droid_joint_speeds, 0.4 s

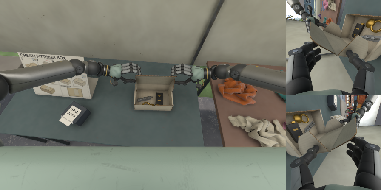R joints 69 58 -105 83 -9 48 55, 565 -182 1042, 12 93 -36, 10 35 93, 77, tips 0 -49 145, 23 47 146, 0 45 147, -23 45 147. L joints 67 45 -99 84 -13 35 56, 574 42 1042, 7 -93 -37, -8 36 -93, 69, tips 0 45 145, 23 -44 147, 0 -41 147, -23 -42 147. Torso joints 904. Base. Head 0 60. Camera 122 -1 1614, 50 0 -87, 0 -100 0

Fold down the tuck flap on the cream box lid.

[-0.09, -0.04, 0.03, -0.11, 0.12, 0.11, -0.07, 0.27, 0.000, -0.014, 0.000, 0.000, 0.012, 0.000, 0.000, 0.011, 0.000, 0.000, 0.011, 0.000, -0.07, -0.03, 0.01, -0.10, 0.09, 0.10, -0.09, 0.31, 0.000, 0.014, 0.000, 0.000, -0.011, 0.000, 0.000, -0.012, 0.000, 0.000, -0.007, 0.000, 0.000, 0.000, 0.000, 0.000, 0.00, 0.00]
